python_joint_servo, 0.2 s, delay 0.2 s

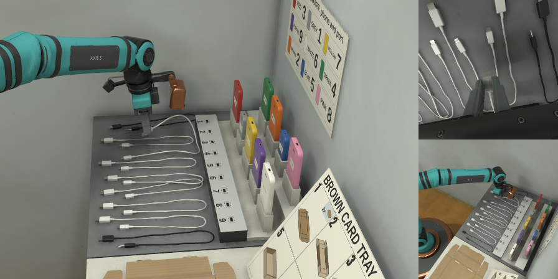R joints -16 13 98 -6 65 53, 760 181 75, 9 -7 -99, 58 82 0, 15. Base. Camera -72 -940 976, 57 60 -56, 74 -67 3
arm.servo_j([-0.281, 0.219, 1.710, -0.100, 1.141, 0.934])
arm.gripper.move(0.015)
base.move(0.000, 0.000, 0.000)

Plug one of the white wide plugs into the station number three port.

arm.servo_j([-0.310, 0.216, 1.723, -0.440, 0.955, 1.129])
arm.gripper.move(0.000)
